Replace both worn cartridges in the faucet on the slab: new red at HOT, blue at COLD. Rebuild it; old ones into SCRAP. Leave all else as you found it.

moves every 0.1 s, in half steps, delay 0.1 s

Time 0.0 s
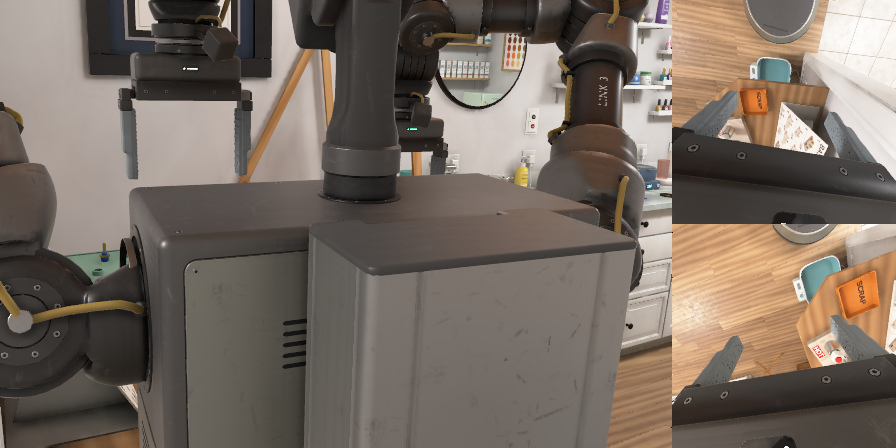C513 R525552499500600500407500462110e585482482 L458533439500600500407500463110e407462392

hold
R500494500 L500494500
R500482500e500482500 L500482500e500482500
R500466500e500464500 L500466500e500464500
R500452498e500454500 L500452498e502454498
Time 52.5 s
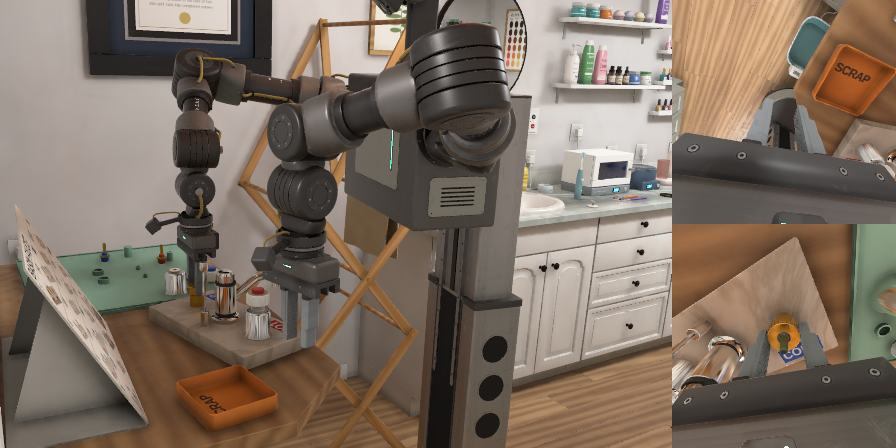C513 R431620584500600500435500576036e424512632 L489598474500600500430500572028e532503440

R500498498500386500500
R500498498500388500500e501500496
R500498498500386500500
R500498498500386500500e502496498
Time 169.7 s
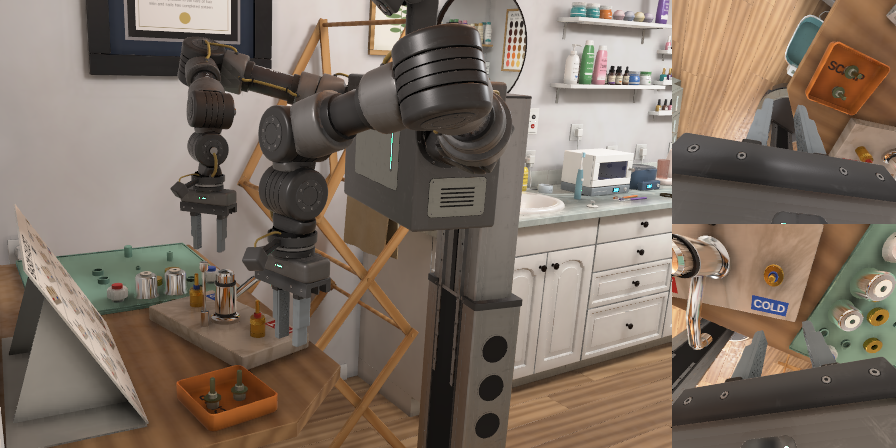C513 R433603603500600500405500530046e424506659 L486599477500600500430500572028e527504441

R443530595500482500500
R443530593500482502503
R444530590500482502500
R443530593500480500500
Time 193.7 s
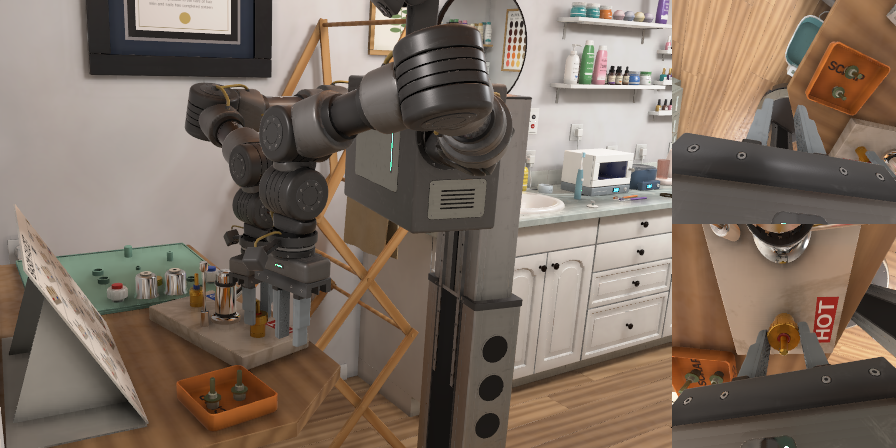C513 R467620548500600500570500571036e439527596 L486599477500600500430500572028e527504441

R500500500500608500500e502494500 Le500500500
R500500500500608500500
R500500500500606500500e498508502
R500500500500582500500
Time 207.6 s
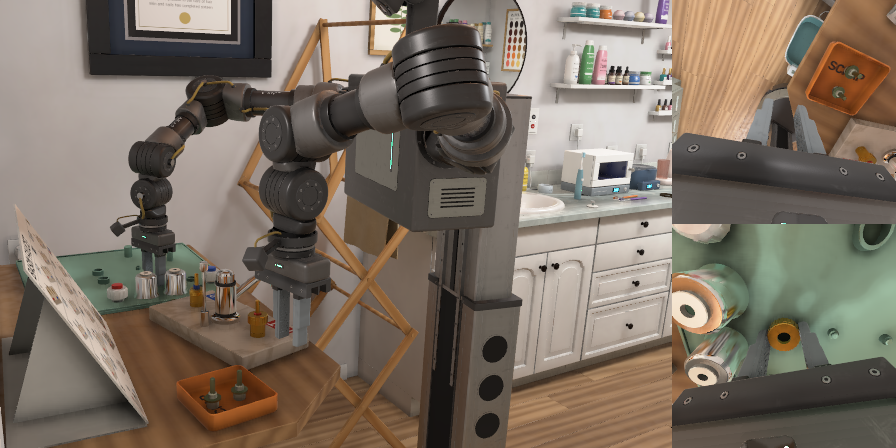C513 R397633632500600500424500565036e424527675 L486599477500600500430500572028e527504441

R502442498500468500500
R509432490500468500500
R521430470500466500500
R538436447502466500500
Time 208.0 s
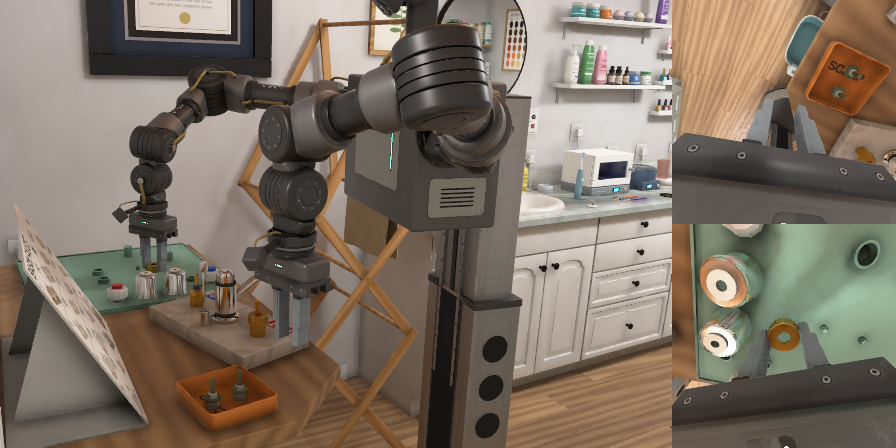C513 R398621630499600499411500545036e425518676 L486599477500600500430500572028e527504441

R549448429502466500500e497458456
R557460419500468500500e497462444
R563468414500468498500
R565470414500466498500
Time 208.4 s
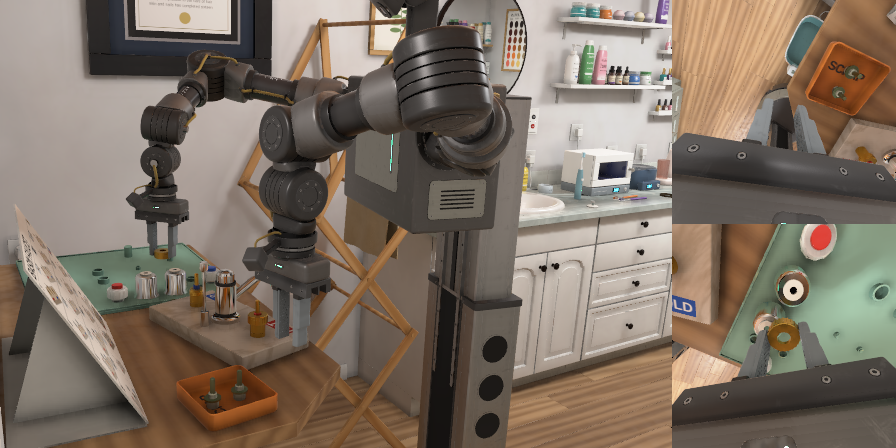C513 R409610615499600500402499522036e424510665 L486599477500600500430500572028e528504441

R563472414500466498500
R561472415500466500500
R557476417500468500500
R554482424500468500500
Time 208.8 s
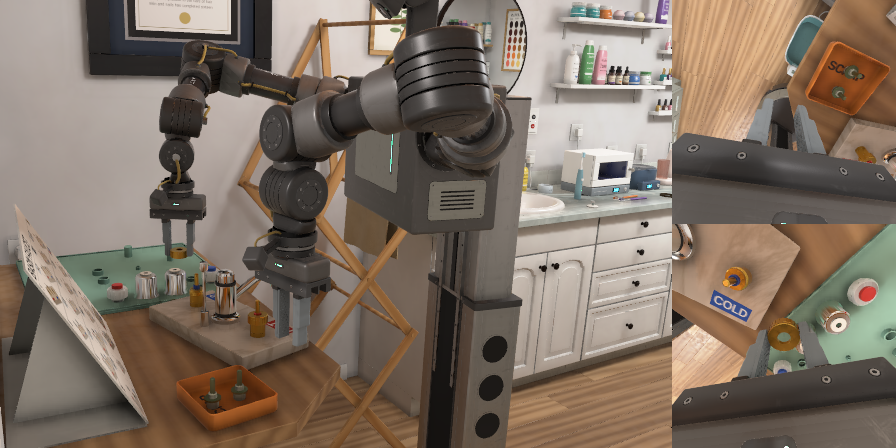C513 R422605597499600500400499497036e424506649 L486599477500600500430500572028e528504441

R545496440500466500500
R535508456500466500500
R520520474500468498500
R508524488500470498500e500508478
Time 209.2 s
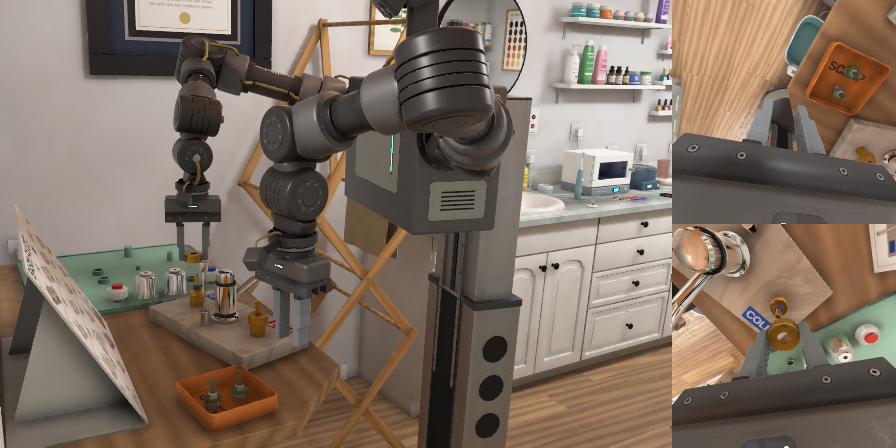C513 R431604585499600500404500473036e425506638 L486599477500600500430500572028e528504441

R502518498498480500500
hold
hold
hold
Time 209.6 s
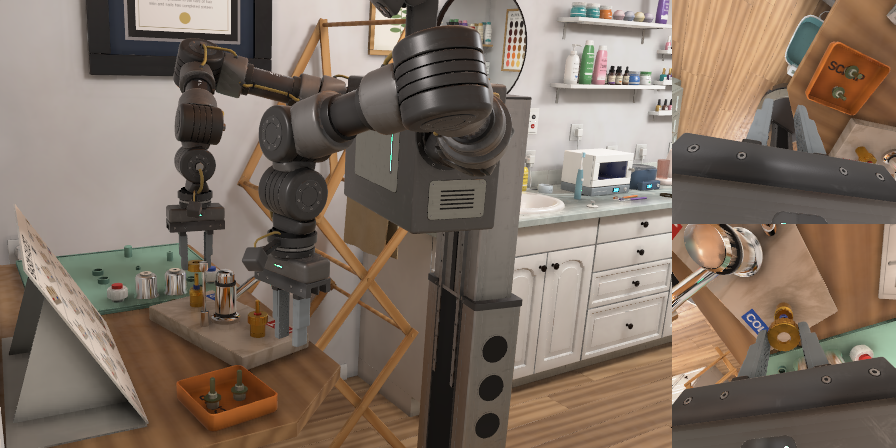C513 R431608585500600499408499462036e425507637 L486599477500600500430500572028e528504441

R500516498
R498534498
R500542500
R500538500500500500500
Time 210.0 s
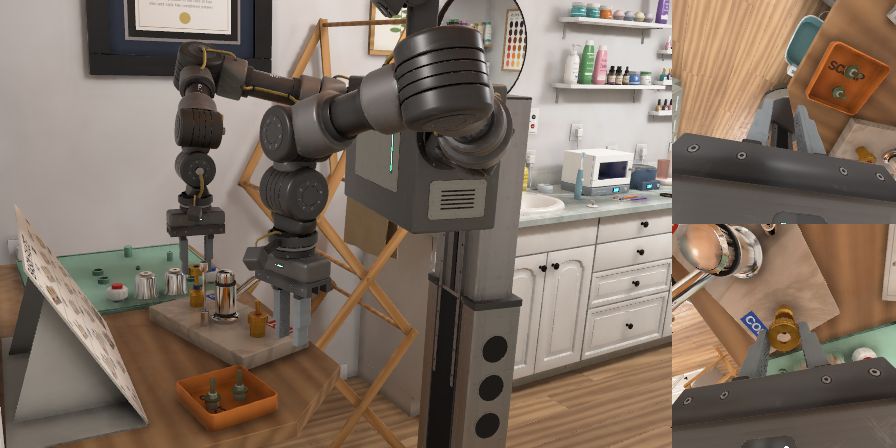C513 R431612584500600500408500462036e424511636 L486599477500600500430500572028e528504441

R500530500
R500524500
R500516500
R500512500
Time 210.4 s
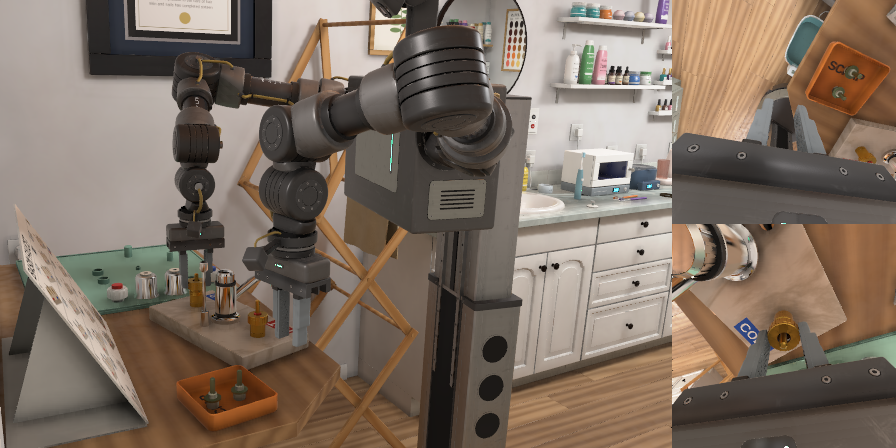C513 R431618584500600500408500462036e423515635 L486599477500600500430500572028e528504441

hold
hold
hold
R500500500500542500500
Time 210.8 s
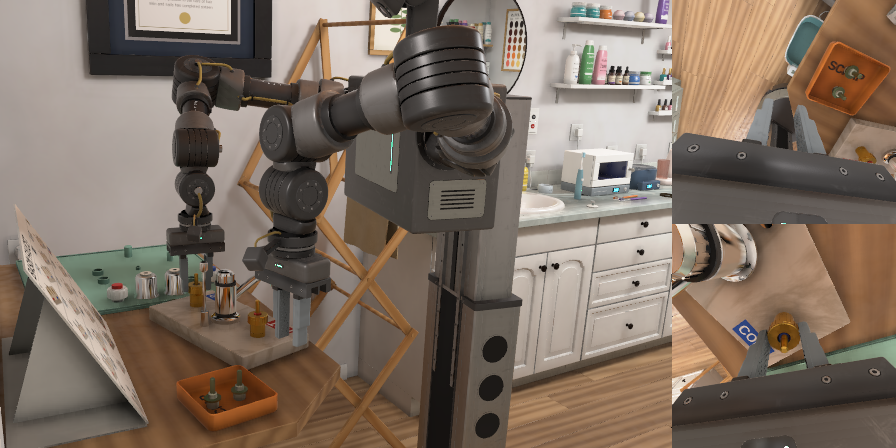C513 R431619584500600500408500462036e423516635 L486599477500600500430500572028e528504441

R500500500500586500500
R500500500500606502500
R500500500500604502500e498512502
R500500500500606500500
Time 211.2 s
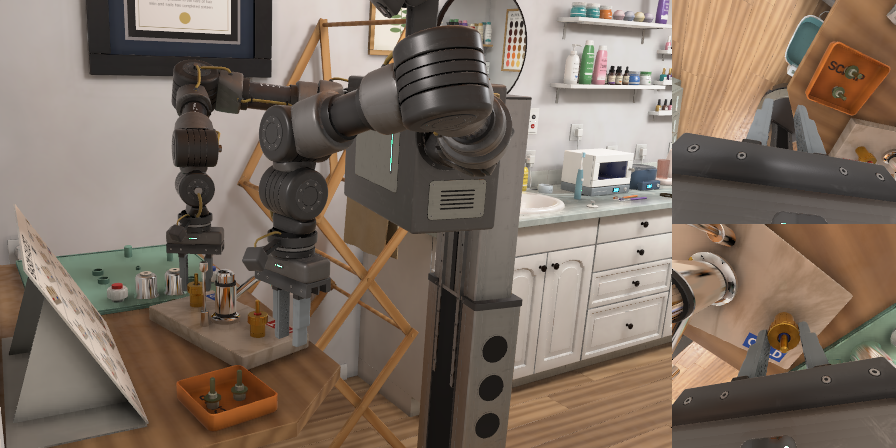C513 R431619584500600500402500519036e422519636 L486599477500600500430500572028e528504441

R500500500500606500500
R500500500500606502500
R500500500500604502500
R500500500500604500500
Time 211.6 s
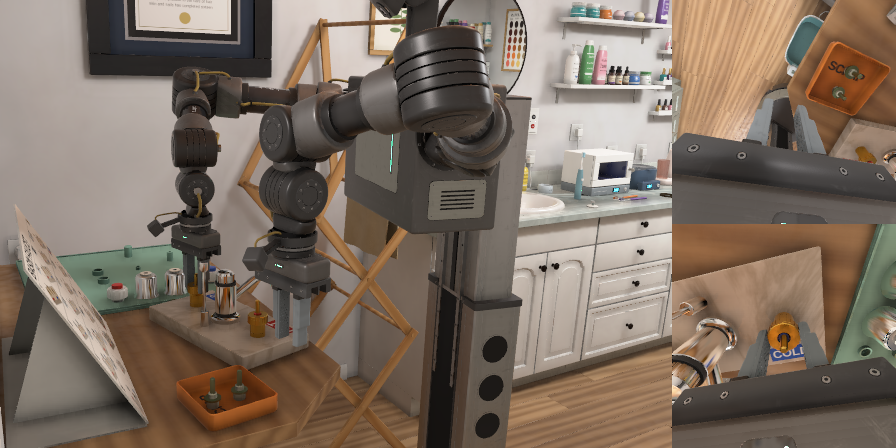C513 R431619584500600500443500582036e422523638 L486599477500600500430500572028e528504441

R500500500500606500500e499514504
R500500500500606500500
R500500500500606500500e501492496
R500500500500606500500
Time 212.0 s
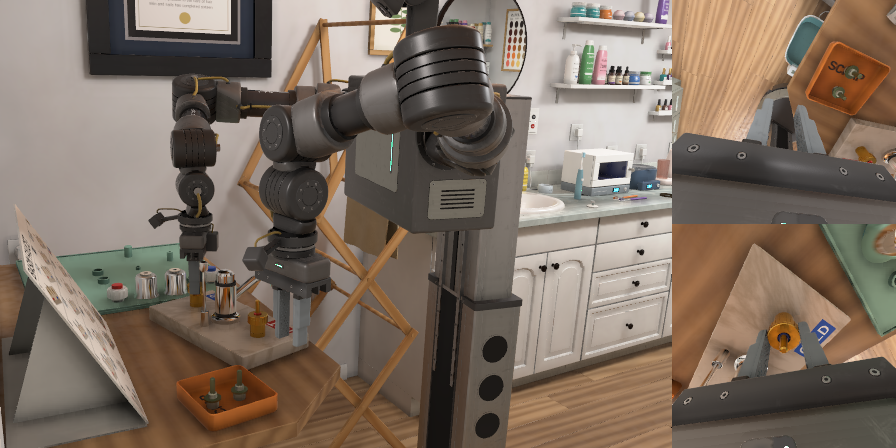C513 R431620584500600500516500599036e422525638 L486599477500600500430500572028e528504441

R500500500500606500500
R500500500500604500500e500508502
R500500500500606500500e501490496
R500500500500606500500
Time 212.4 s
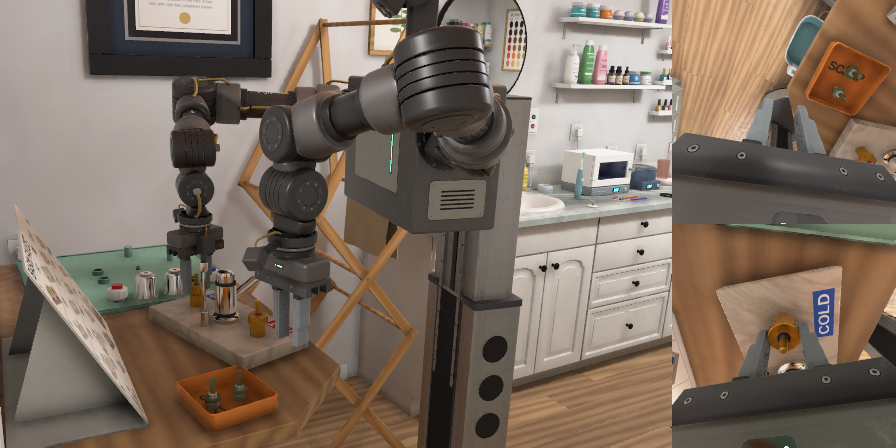C513 R431620584500600500574500567036e422526639 L485599477500600500430500572028e528504441

R500500500500604500500e500502500
R500500500500604500500e501492496
R500500500500606500500
R500500500500606500500e499506504
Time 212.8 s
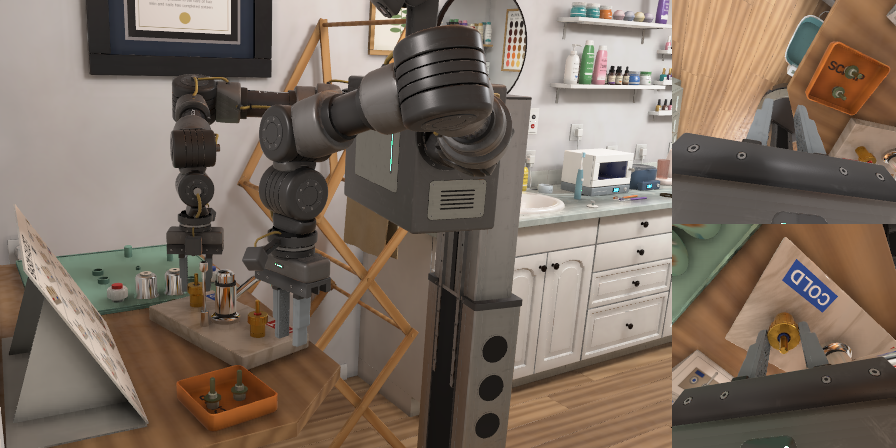C513 R431620584500600500599500488036e422525639 L486599477500600500430500572028e528504441

R500500500500598500500
R500500500500562500500
R500500500500524500500
hold
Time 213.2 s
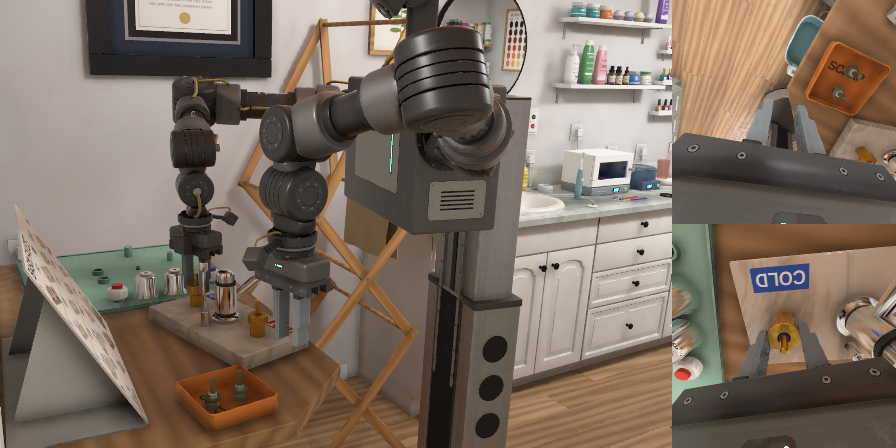C513 R431620584500600500577500436036e422527639 L486599477500600500430500572028e528504441

hold
R500500500500502500510
R500500500500502500509
R500500500500500500500
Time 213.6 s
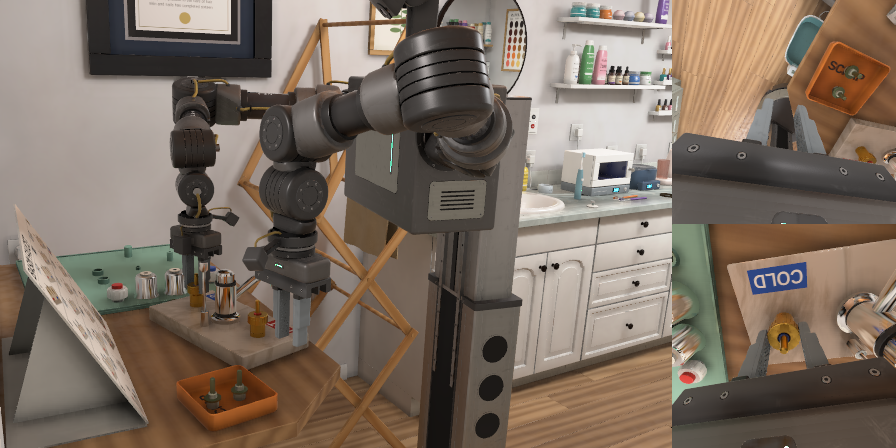C513 R431620584500600500576500435045e422527639 L486599477500600500430500572028e528504441

hold
R500500500500492500500
R500500500500456500500
R500500500500416500500e501480494
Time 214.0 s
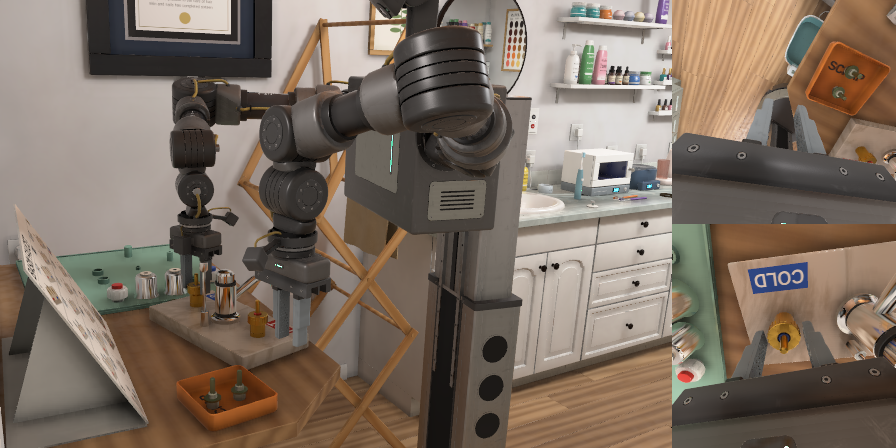C513 R431620584500600500580500440045e422527639 L486599477500600500430500572028e528504441

R500500500500394500500
R500500500500390500500
R500500502500390500500
R500498502500392500500e504478489
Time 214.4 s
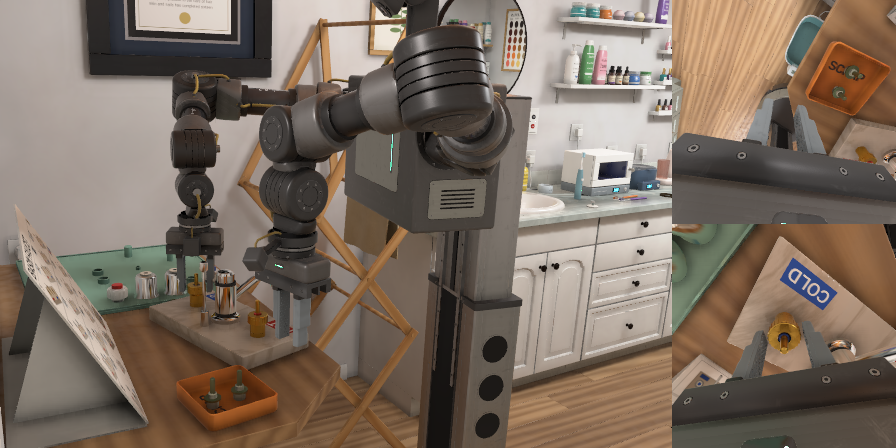C513 R431620584500600500598500520045e422523638 L486599477500600500430500572028e528504441

R500500502500392500500
R500498500500392500500
R502500500500390500500
R500500500500390500500e504478489
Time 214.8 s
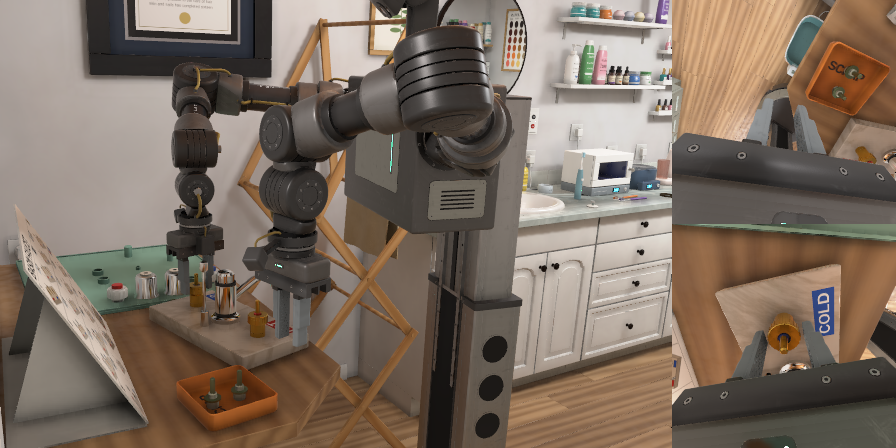C513 R431620584500600500554500584045e423519636 L486599477500600500430500572028e528504441

R500500500500390500500
R500498500500390500500
R500500500500390500500
R500500500500392500500e506480487
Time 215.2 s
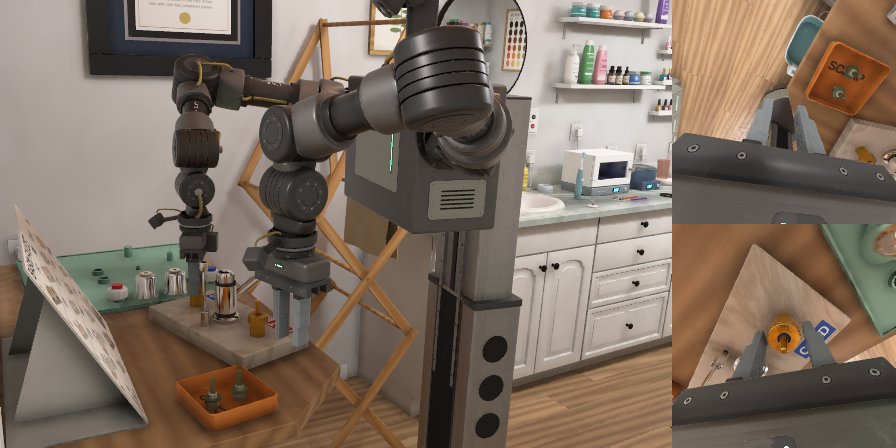C513 R431620584500600500478500597045e423515634 L486599477500600500430500572028e528504441

R500500502500390500500
R500498500500392500500
R500500500500392500500
R500500500500392500500e500500500
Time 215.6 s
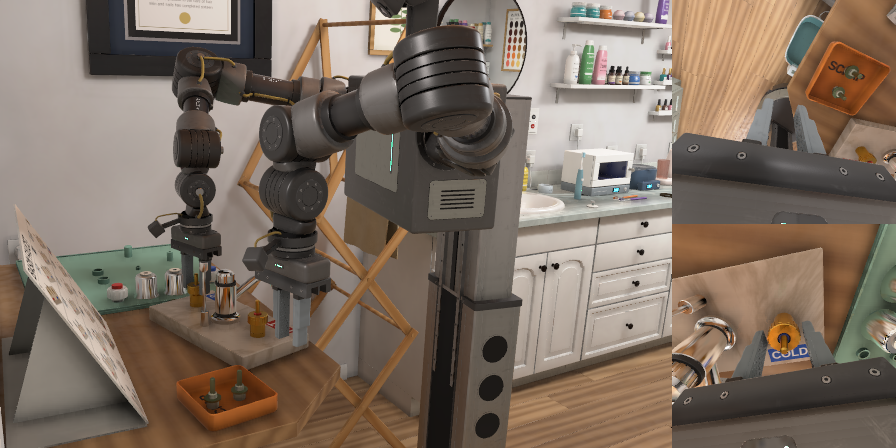C513 R431620584499600500415499553045e425511631 L486599477500600500430500572028e528504441

R500498500500390500500
R500500502500390500500e500498502
R500500500500390500500e500502500
R500500500500390498500
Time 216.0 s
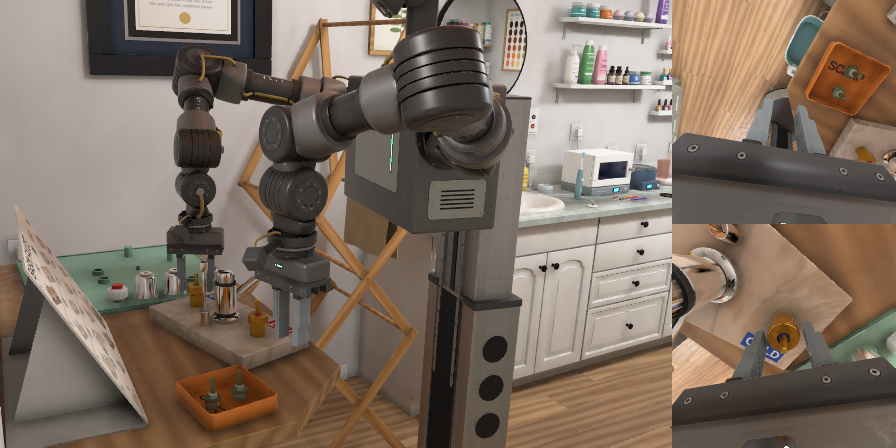C513 R431620584499600500403499475045e425511632 L486599477500600500430500572028e528504441

R500498500500392498500e499504504
R500500500500392500500
R500502500500390500500
R500498500500398500500
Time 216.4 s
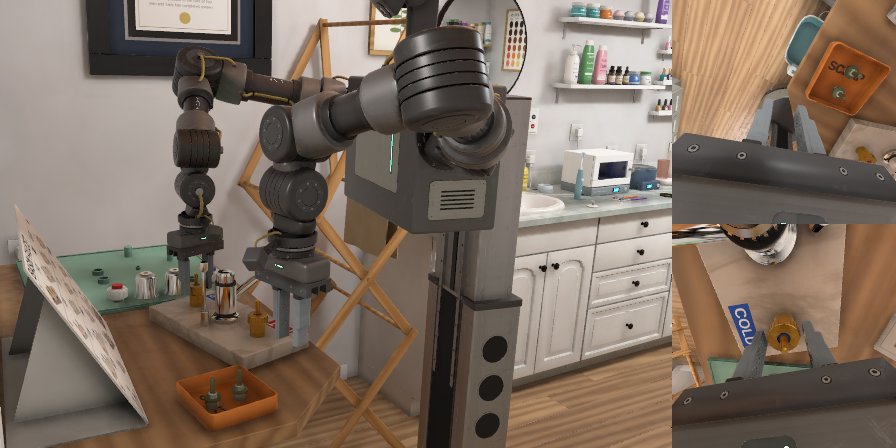C513 R431620584500600500450500413045e425511631 L486599477500600500430500572028e528504441

R500498500500436500500
R500500500500476500500
R500500500500496500500
R500500502
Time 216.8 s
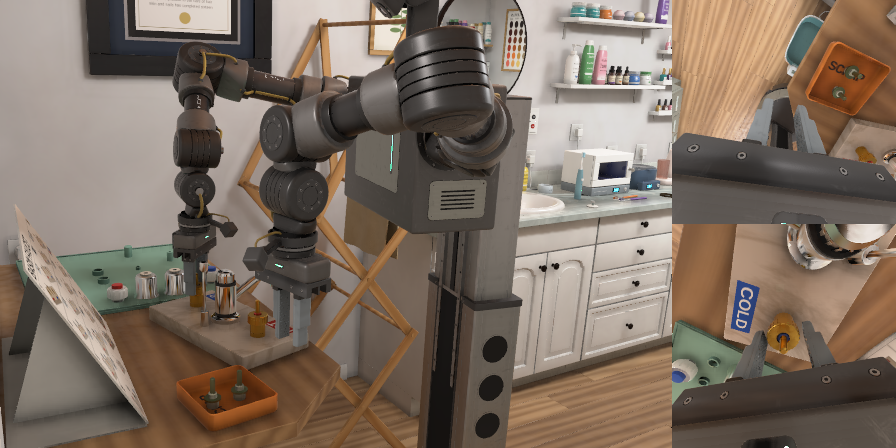C513 R431620584500600500477500403045e425509630 L486599477500600500430500572028e528504441

R500500502500500500481
R500500500
hold
hold
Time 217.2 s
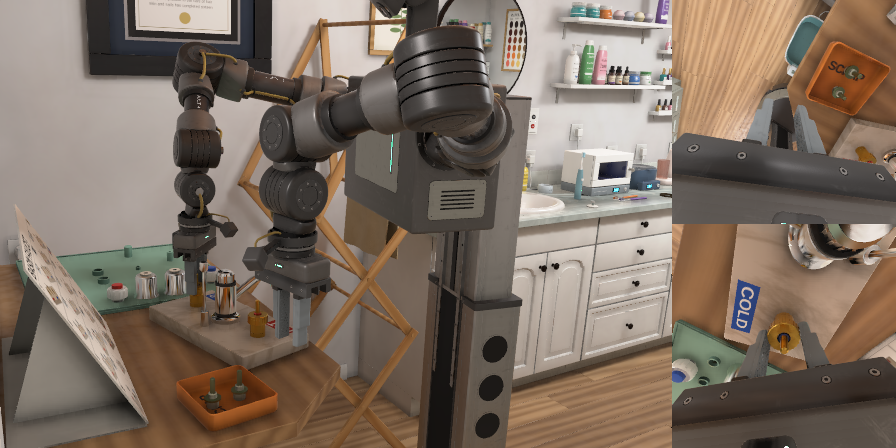C513 R431620584500600500477500403036e425509630 L486599477500600500430500572028e528504441

R500500500500508500500
R500500500500546500500
R500500500500586500500
R500500500500606500500
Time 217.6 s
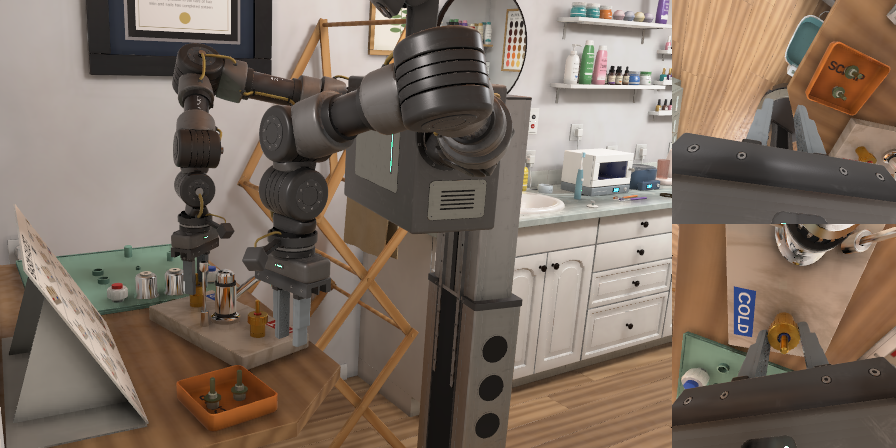C513 R431620584500600500447500415036e425511632 L486599477500600500430500572028e528504441

R500500500500608500500
R500500500500610500500
R500500500500612500500e495518509
R500500500500610500500
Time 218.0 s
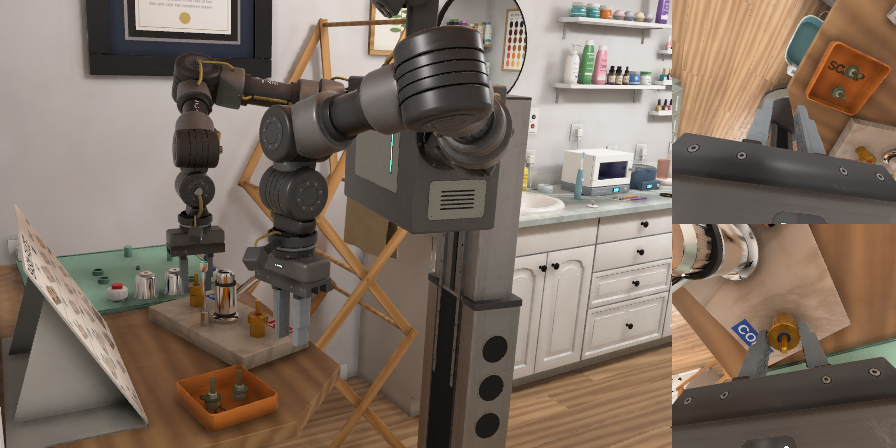C513 R431620584500600500402500478036e423516634 L486599477500600500430500572028e528504441

R500500500500610500500
R500500500500610500500
R500500500500610500500e497514507
R500500500500610500500
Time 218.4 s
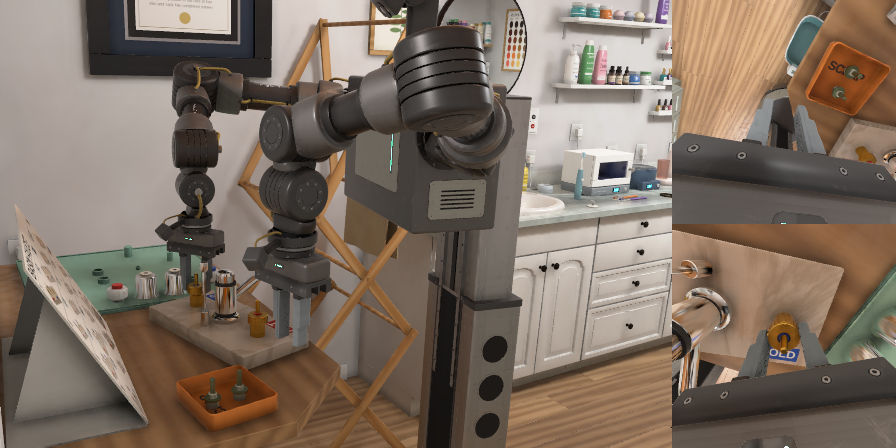C513 R431620584500600500411500546036e423519636 L486599477500600500430500572028e528504441

R500500500500612500500
R500500500500612500500
R500500500500610500500
R500500500500610500500e499512504
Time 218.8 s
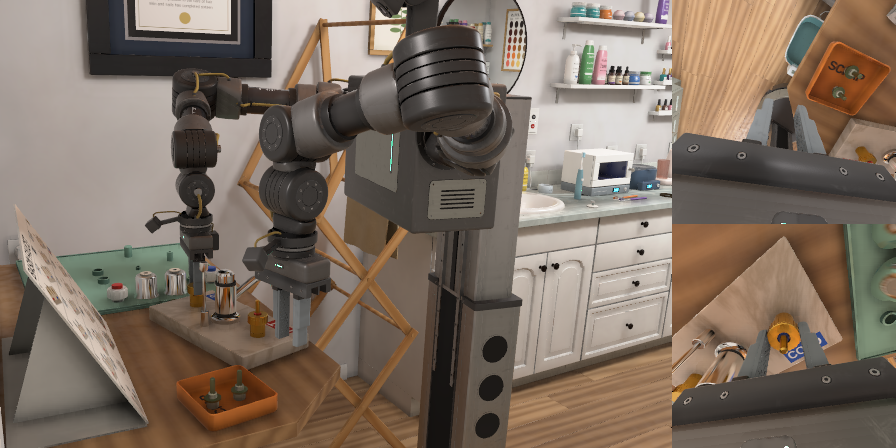C513 R431620584500600500472500596036e422523638 L486599477500600500430500572028e528504441

R500500500500610500500
R500500500502610500500
R500500500500610500500e500500500
R500500500500610500500e501492496
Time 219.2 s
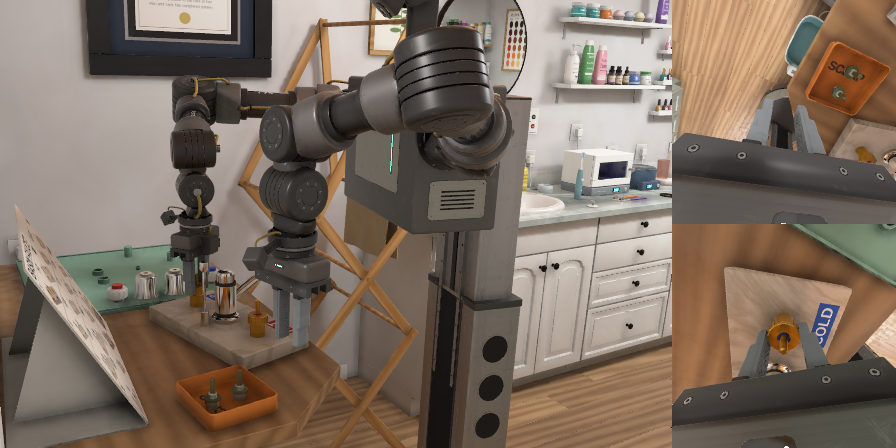C513 R431620584500600500549500587036e422526639 L486599477500600500430500572028e528504441

R500500500502610500500
R500500500500610500500e500500500
R500500500500612500500e500496500
R500500500500610500500
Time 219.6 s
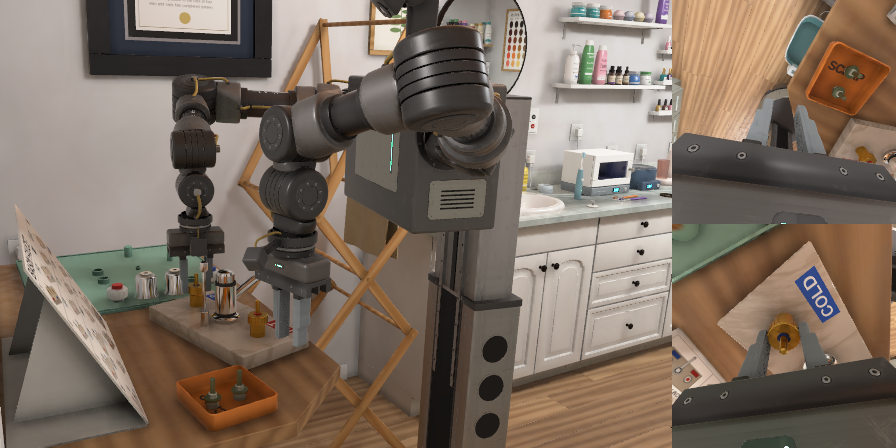C513 R431620584500600500599500515036e422525638 L486599477500600500430500572028e528504441

R500500500500610500500e499508504
R500500500500610500500e501492496
R500500500500604500500
R500500500500566500500
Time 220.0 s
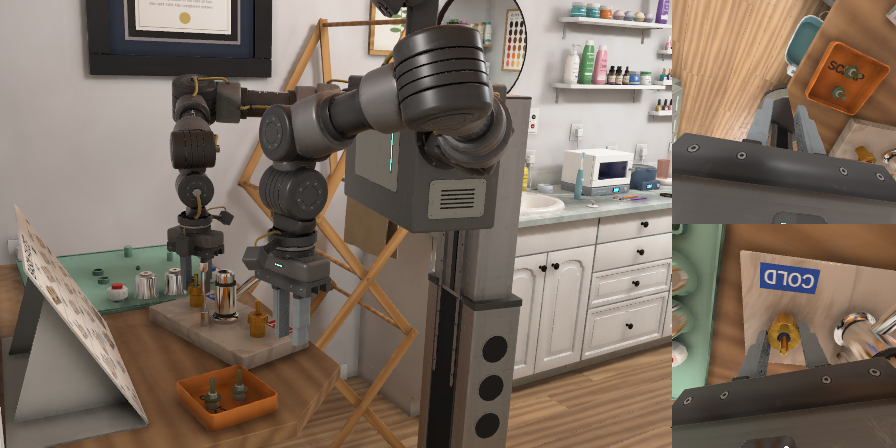C513 R431620584500600500585500448036e422526638 L486599477500600500430500572028e528504441

Re500498500
R500500500500504500500
hold
hold
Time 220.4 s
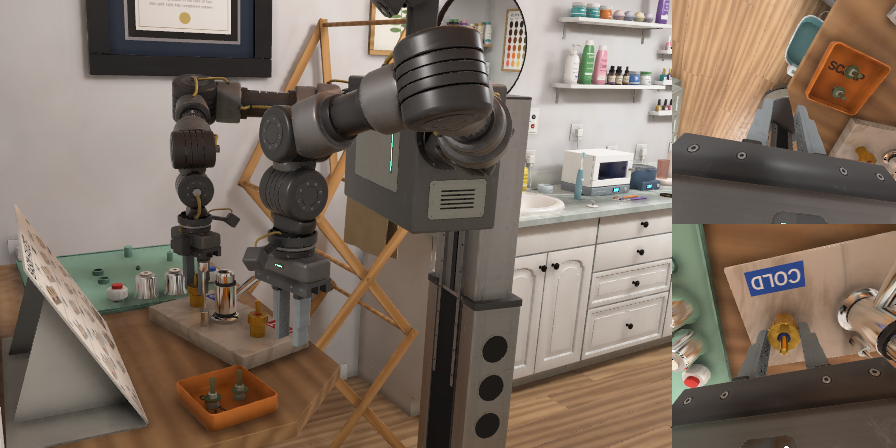C513 R431620584500600500573500432036e422526638 L486599477500600500430500572028e528504441

R500500500500500500510
R500500500500500500509
hold
hold
R500500500500492500500
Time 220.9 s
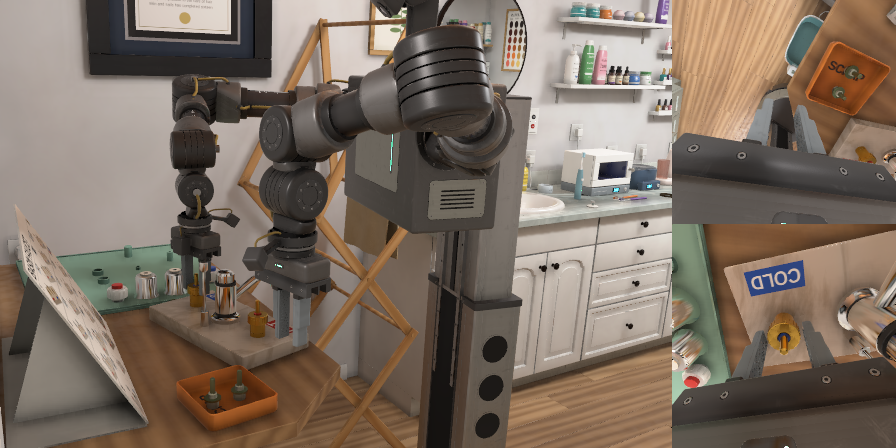C513 R431620584500600500573500432045e422526639 L486599477500600500430500572028e528504441

R500500500500454500500
R500498500500414500500
R500498502500394500500e501480496
R500500502500392500500
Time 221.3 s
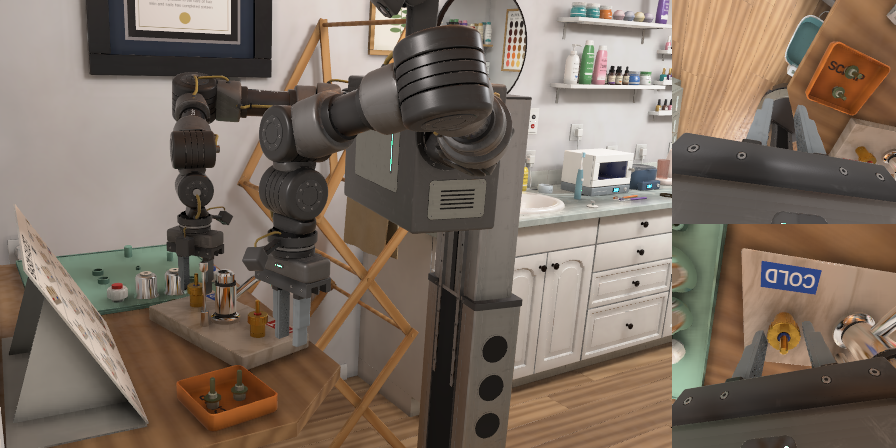C513 R431620584500600500597500477045e422523638 L486599477500600500430500572028e528504441

R500500500500390500500
R500500500500388500500e504476489
R500498500500390500500
R502498500500390500500
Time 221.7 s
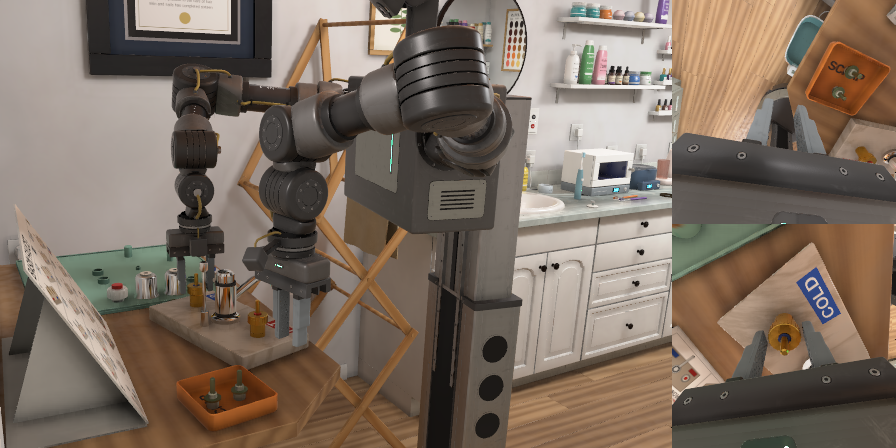C513 R431620584500600500584500554045e423519636 L486599477500600500430500572028e528504441

R500498500500390500500
R500500502500390500500e504480489
R500500500500392500500
R500500500500390500500
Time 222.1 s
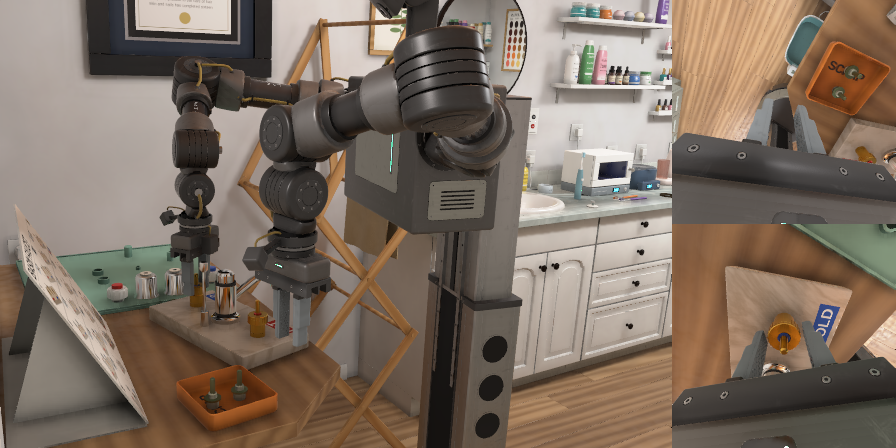C513 R431620584500600500520500598045e423515634 L486599477500600500430500572028e528504441

R500500500500390500500e506478489
R500500500500390500500
R500500502500390500500
R500500500500388500500e500498500
